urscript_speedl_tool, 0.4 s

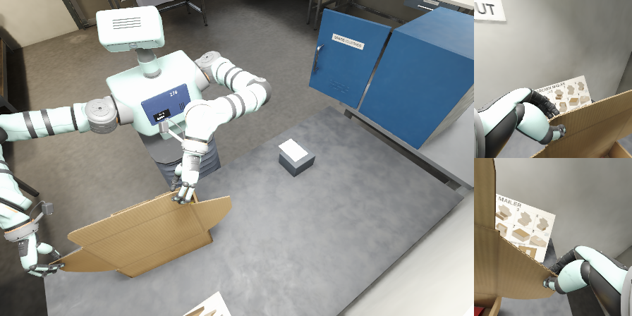R -532 647 162, 34 94 -1, -1 0 -100, 0, tips 12 34 104, 17 42 105, 2 46 105. L -198 519 294, -62 74 -26, -40 -1 92, 18, tips 13 -25 103, 17 -54 104, 3 -57 105. Base. Camera 925, -6 79 61, 100 7 0

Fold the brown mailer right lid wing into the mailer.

speedl(in_tool([0.000, 0.000, 0.000, 0.00, 0.00, 0.00]), a=5) # right
rq_move(255) # right
set_thumb([0.000, 0.000, 0.000]) # right
set_index([0.000, 0.000, 0.000]) # right
set_middle([0.000, 0.000, 0.000]) # right
speedl(in_tool([0.000, -0.002, 0.032, 0.00, 0.00, 0.00]), a=5) # left
rq_move(187) # left
set_thumb([0.002, -0.006, 0.001]) # left
set_index([-0.001, -0.001, 0.001]) # left
set_middle([0.000, 0.005, -0.001]) # left
set_base([0.000, 0.000, 0.000])
